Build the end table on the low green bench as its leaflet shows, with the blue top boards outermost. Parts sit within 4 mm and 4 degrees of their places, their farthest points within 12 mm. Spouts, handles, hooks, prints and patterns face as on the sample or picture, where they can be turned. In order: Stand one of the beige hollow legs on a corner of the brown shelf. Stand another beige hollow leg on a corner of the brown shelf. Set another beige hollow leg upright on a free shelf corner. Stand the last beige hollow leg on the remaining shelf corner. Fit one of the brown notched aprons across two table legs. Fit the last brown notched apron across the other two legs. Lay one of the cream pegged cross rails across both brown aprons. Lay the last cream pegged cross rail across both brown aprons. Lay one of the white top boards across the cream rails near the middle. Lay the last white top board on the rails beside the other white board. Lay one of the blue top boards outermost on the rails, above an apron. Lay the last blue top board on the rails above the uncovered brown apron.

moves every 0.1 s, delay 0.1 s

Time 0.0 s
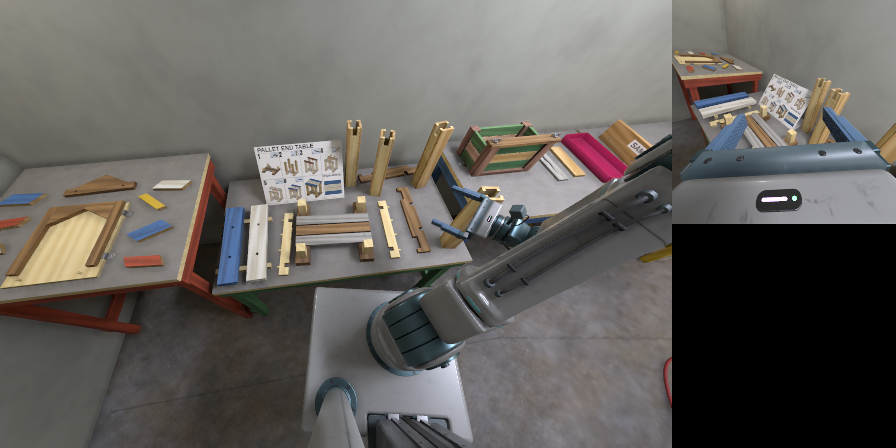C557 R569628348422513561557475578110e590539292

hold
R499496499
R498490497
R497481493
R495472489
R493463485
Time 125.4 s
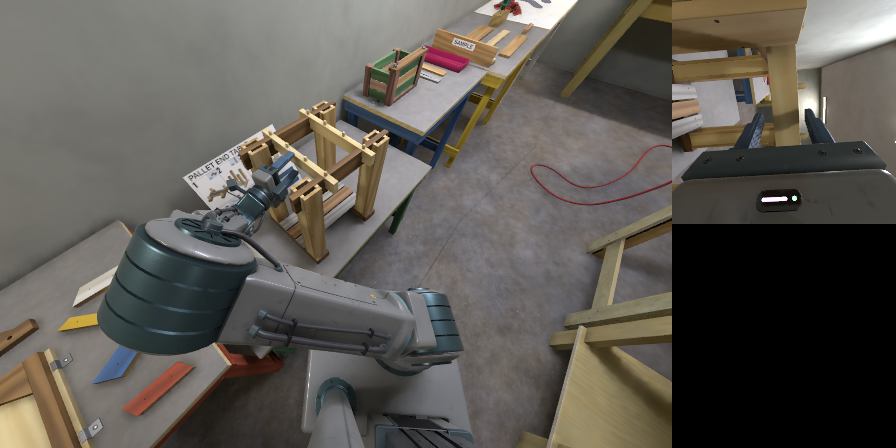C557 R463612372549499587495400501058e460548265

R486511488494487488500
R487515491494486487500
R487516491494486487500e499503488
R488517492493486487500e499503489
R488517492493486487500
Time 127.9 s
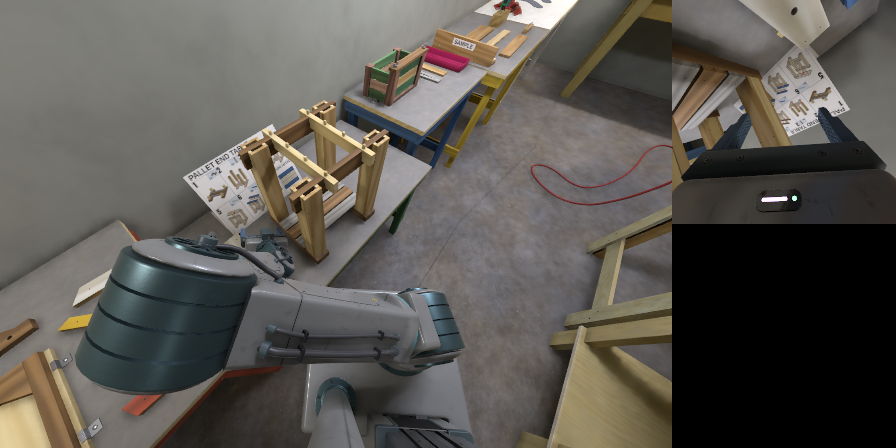C557 R433657342457553573411465472100e462546262

R493519484494486487500
R494520483494486486500
R495519483494486486500
R495519484494486487500
R495518484494486487500
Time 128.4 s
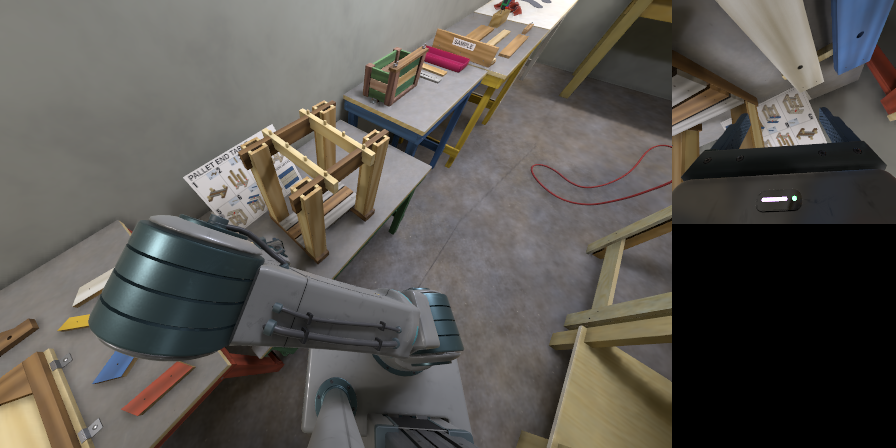C557 R430667334456571555413482453100e463545267

R496517485494486487500
R497515486494486486500
R498515487493486486500
R499513489493486487500
R500510492494487489500
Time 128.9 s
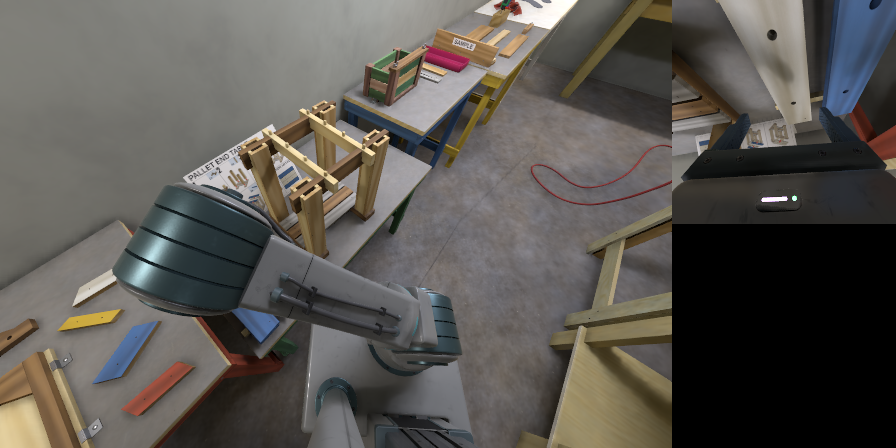C557 R428676326463585537425496434100e465544275

R501507495496490491500
R500504497497494494500
R500502498498497497500
R500500500499499499500
hold
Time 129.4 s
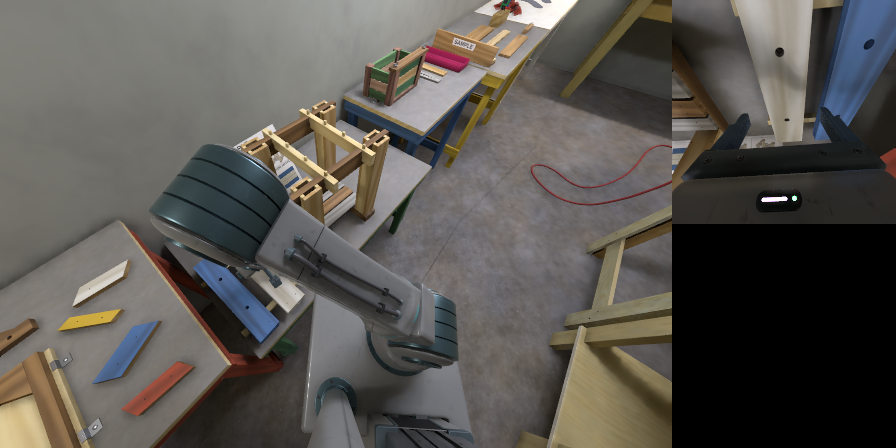C557 R428679323470592525436500423100e467544284

hold
R499507499
R498516500
R497525500
R497529502
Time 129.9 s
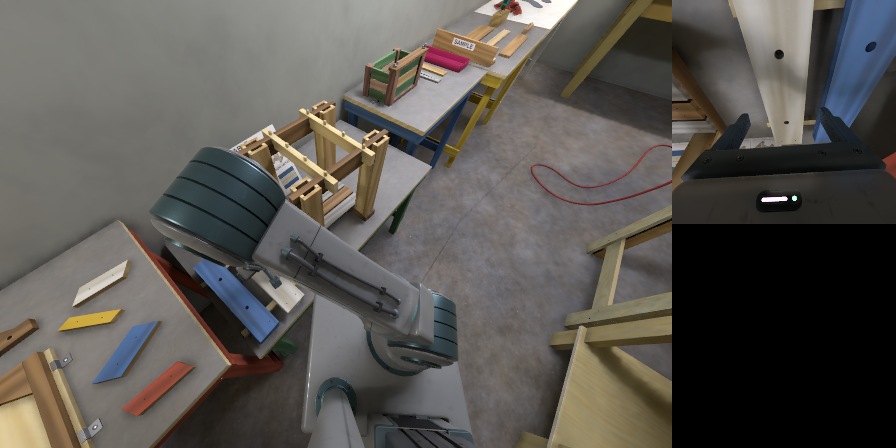C557 R427682323471592525436500423100e465546285

R497526502
R498519502
R499509502
R500503501
hold
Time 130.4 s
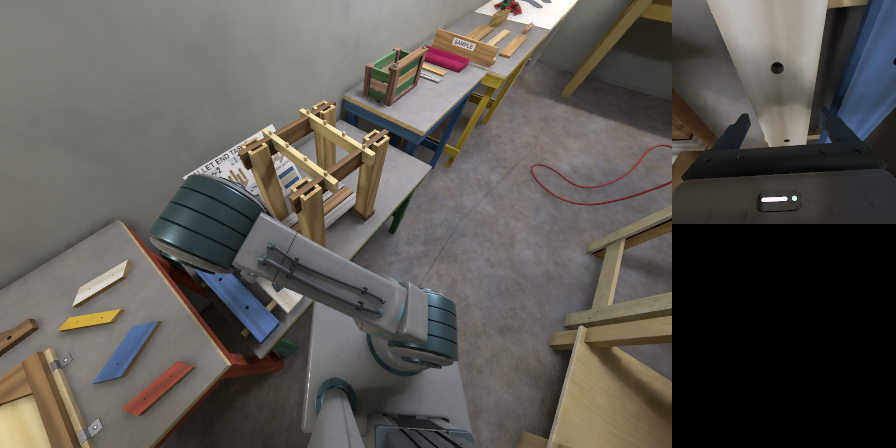C557 R426693324471592525436500423100e458555287

R500500499500500500460
R501500499500500500460
R501500500500500500460
R500500500500500500490
R500499500500500500490
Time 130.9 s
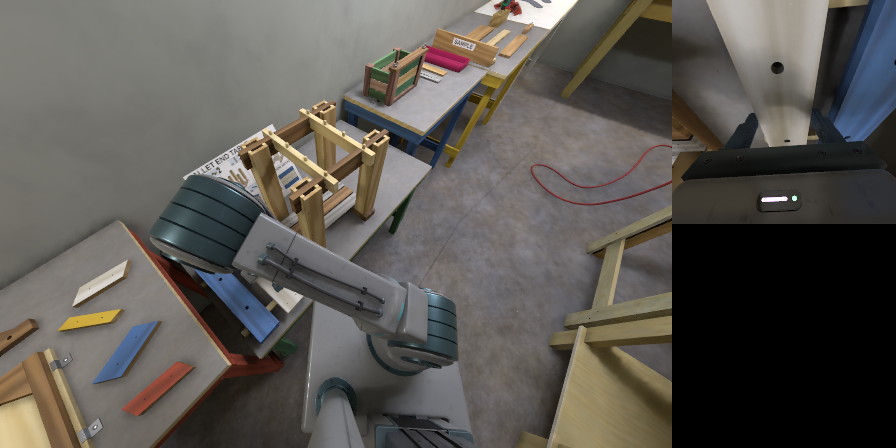C557 R426693324471592525436500423076e458555287

R500494500500500500490
R500487500
R500477500
R500472500
R500474500
R500481500
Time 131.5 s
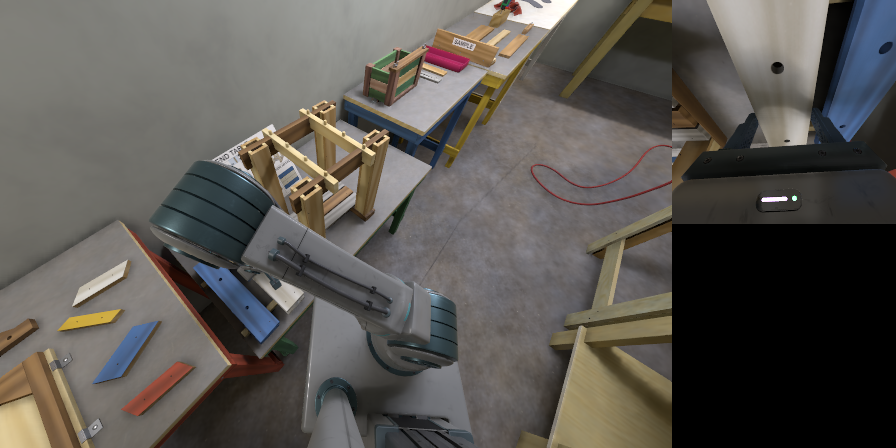C557 R426685324471592525436500423076e463549286

R500490500
hold
R501499500
hold
R500498500
R498491500500501500500
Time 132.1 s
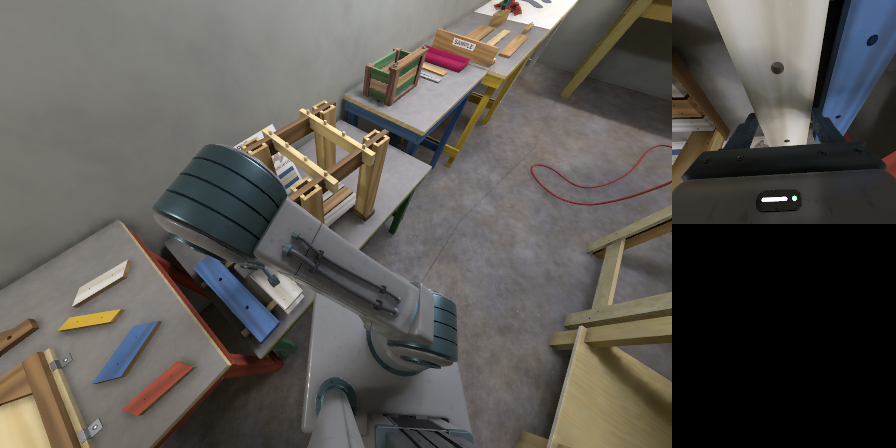C557 R426680324471592525436500423076e466545286

R497481500501503500500
R494466501502505500500
R491454502502507500500
R489446504502509501500
R488443505503510501500
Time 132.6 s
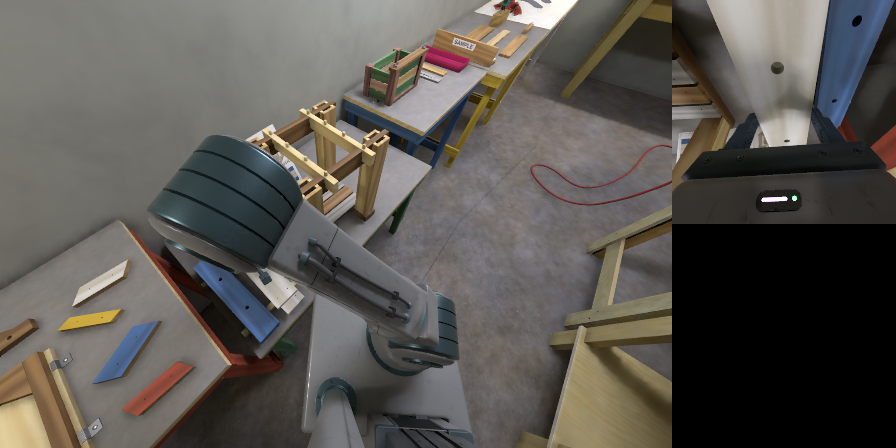C557 R424668325473592529431502428076e473538280

R489442507503510501500e525480480
R489442509503511501500e524482485
R491443512503512501500
R492443512503512501500
R494443514503513501500
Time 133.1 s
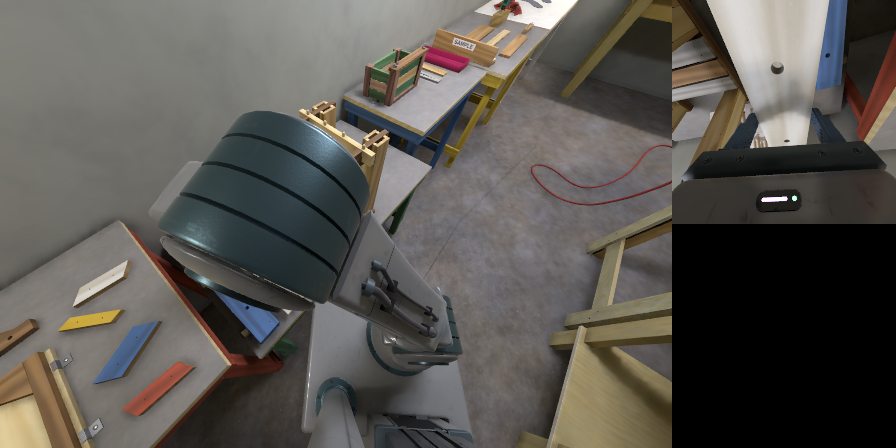C557 R418637330479590538417504444076e487527270

R496443518503515501500
R499445521502516501500
R503447525502517502500
R509451529502518502500
R514456532502519501500
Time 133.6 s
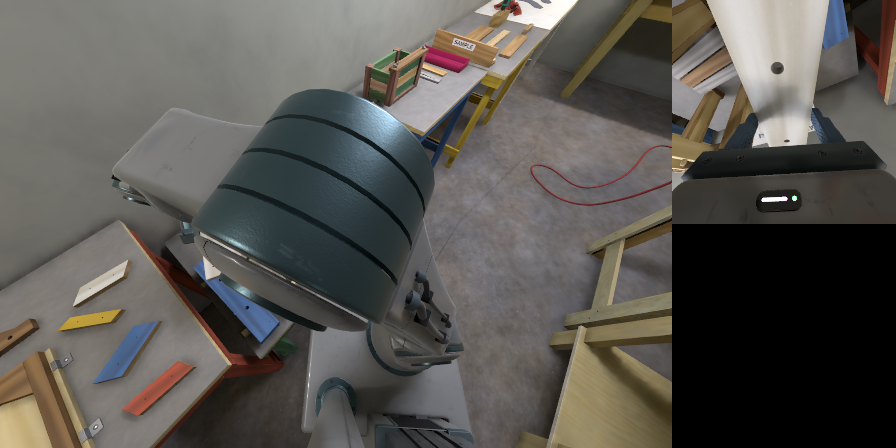C557 R417609340489588546405504470076e493524269

R518464535501520501500
R523471538500520502500
R529478539499520502500
R533482540499520501500
R537488541499520501500
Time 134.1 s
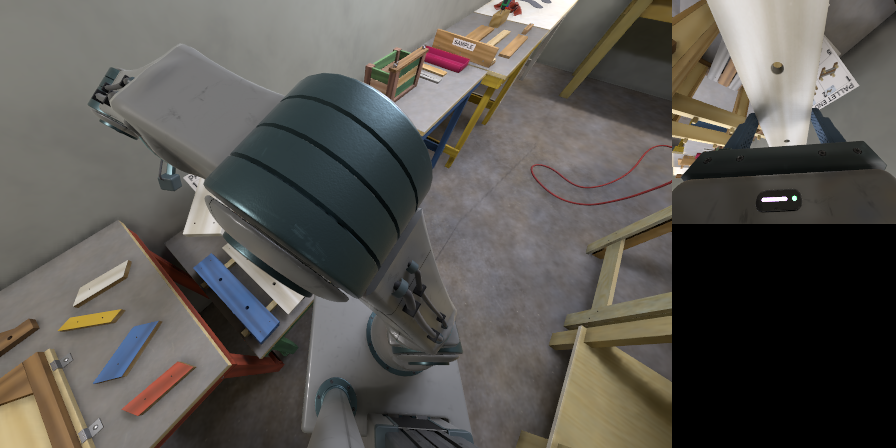C557 R427594357502588548400502502076e492525273

R540492541499519501500e494505515
R543496540498519502500e494506516
R543499539498518502500
R544501538498518501500
R545503538498518501500
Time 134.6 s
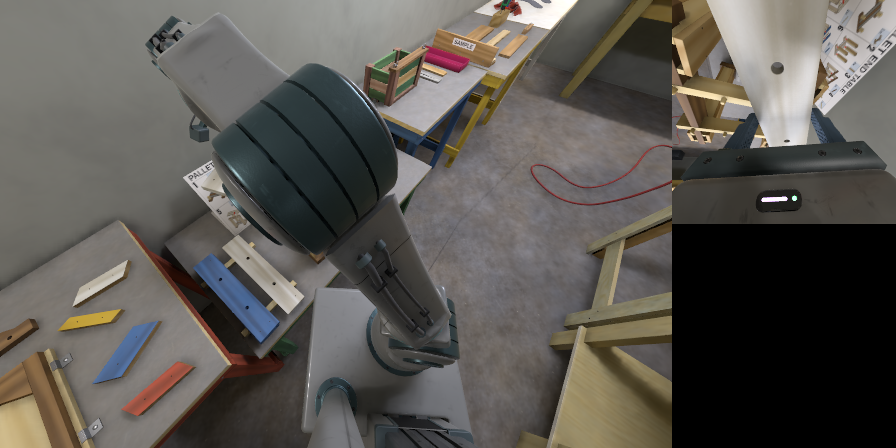C557 R448590377516590541407500536076e489527282

R545505536498519501500
R544506534498519501500
R539507528498517500500
R530507520499515500500
R516511511499510500500
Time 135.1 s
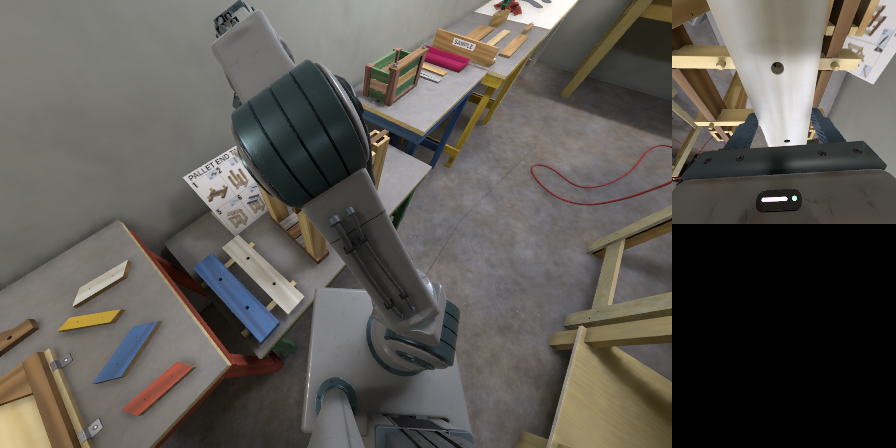C557 R471593396527592530425501566076e486533297

R506513504
R500509500
hold
R500500499
hold
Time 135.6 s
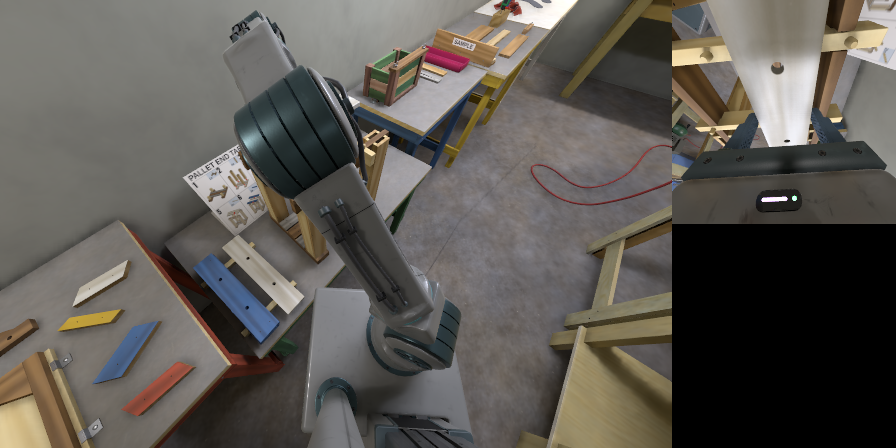C557 R474597398529592527429501571076e485535299

hold
R500501500
R500503499500500501500
R500504499
R500504498
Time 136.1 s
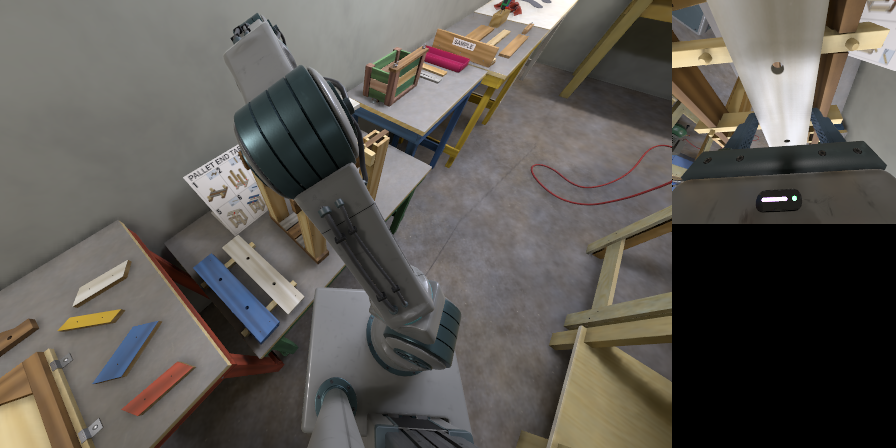C557 R474599397528592527429501571076e485535299

R499505499
R499507499
R500509500
R501510500
R501509500
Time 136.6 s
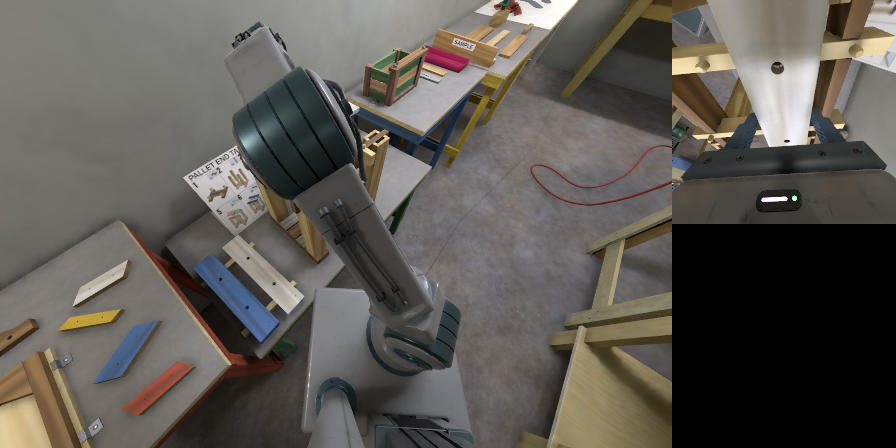C557 R474601397528592527429500571076e485535299

hold
hold
R500515500
R500520500
R500526500
R500530501
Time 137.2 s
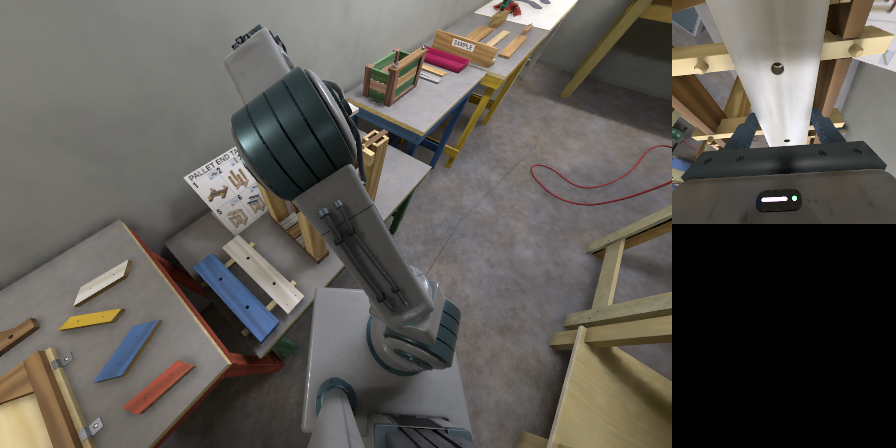C557 R473604398528592529429499571077e484535299

R501521501
hold
hold
R501516501
R501512501
R501508501
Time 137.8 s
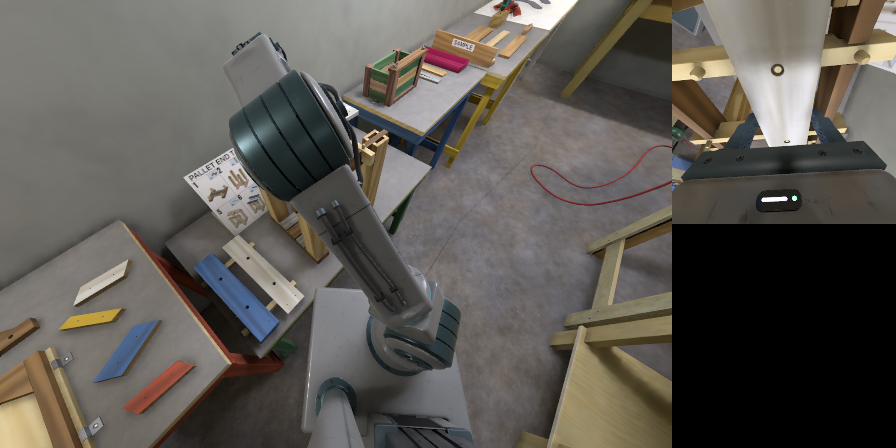C557 R473604398529591529429500571076e483535299

R501505501498500500519
R501504501
hold
hold
hold
hold
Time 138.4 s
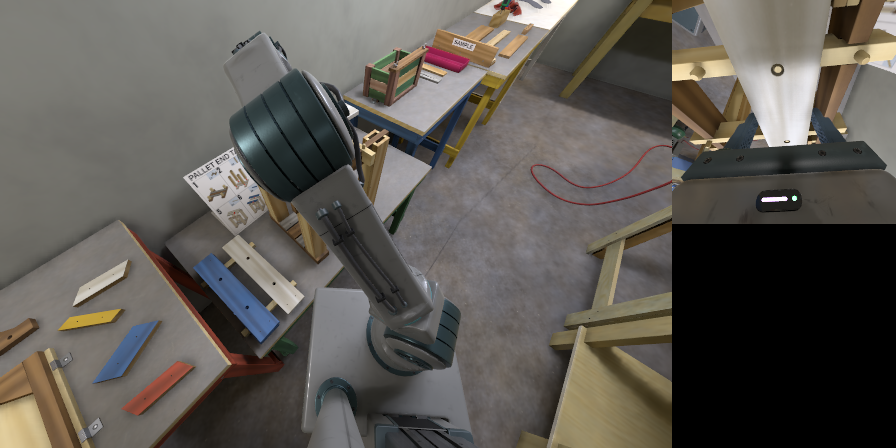C557 R474604397529591529429500571079e484535299

hold
R500499499
R499498499
R499491500
R499482499
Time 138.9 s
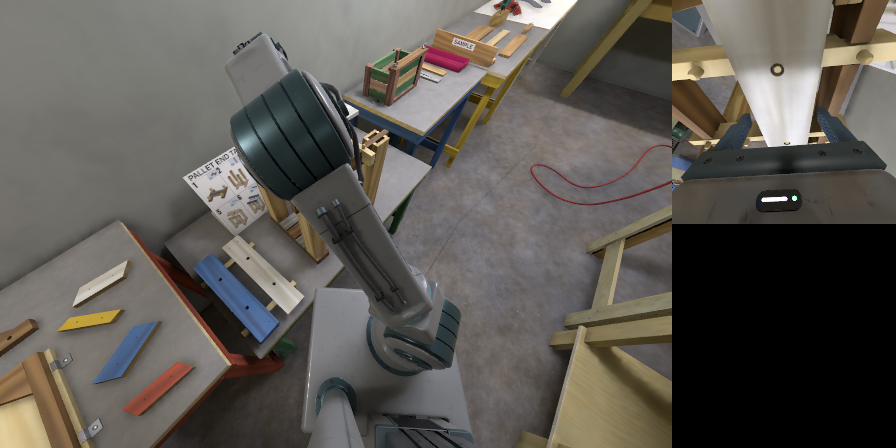C557 R474605397529592527429501571095e484535299

R496470495499497501500
R489464488497493501500
R478470475495488502500
R469483464493484502500
R463494456492482502500e506489478
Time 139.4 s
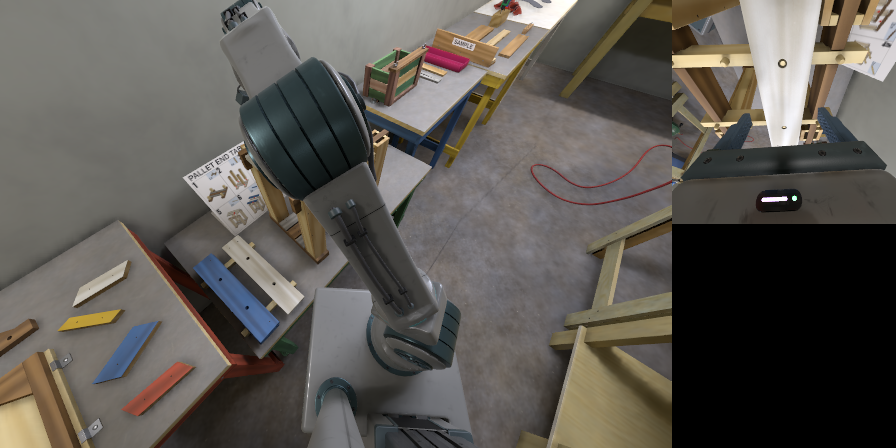C557 R469591392525593526423502564095e488532296

R463501454492482502500
R464507453491482502500
R466511453490482502500
R468516454490482501500
R470522454490482500503
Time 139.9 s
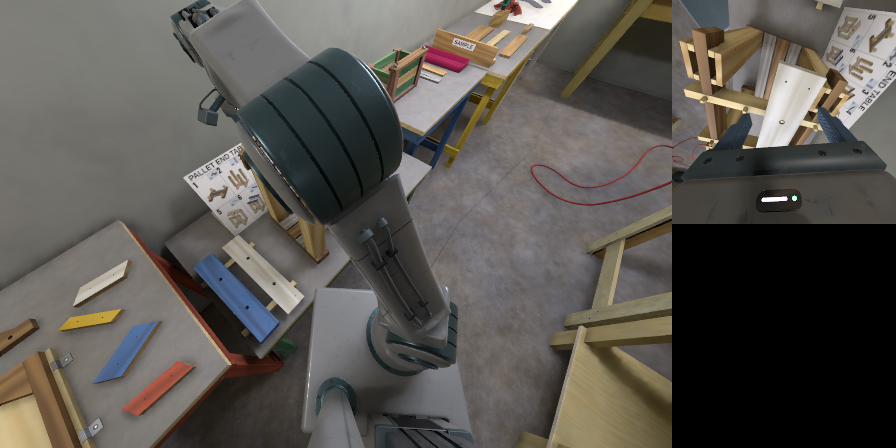C557 R449593367513598517406507532095e491527285

R471527456490482500500
R474530459490483500500
R476535462490483500500
R479540464490482499500
R481545468490482498500e481511501
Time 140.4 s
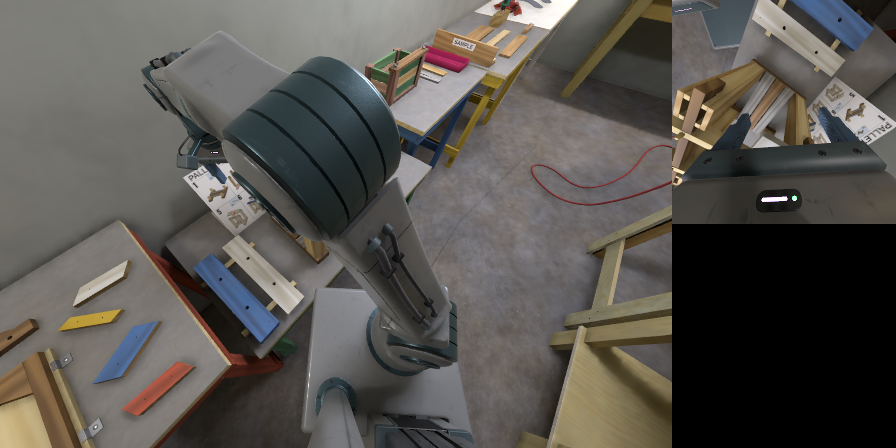C557 R436606347511599505401510503098e489527283

R483548471490483498500e478514503
R486552476490483498500e477517507
R488554480491483498500e476519511
R490555484491483498500e475522513
R492556485491483498500e474525514
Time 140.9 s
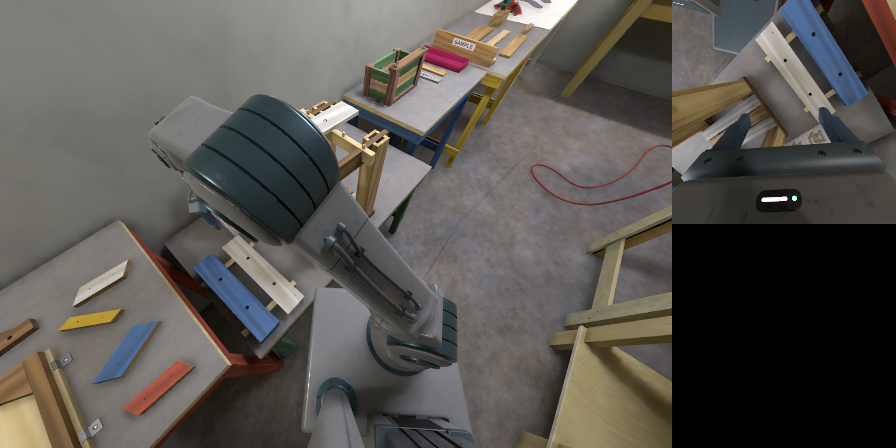C557 R428631333515599491405512470098e478535286

R494557489491483499500e474528516
R494558492492484499500
R496558494492484498500
R497558495492483498500
R499554497492483499500
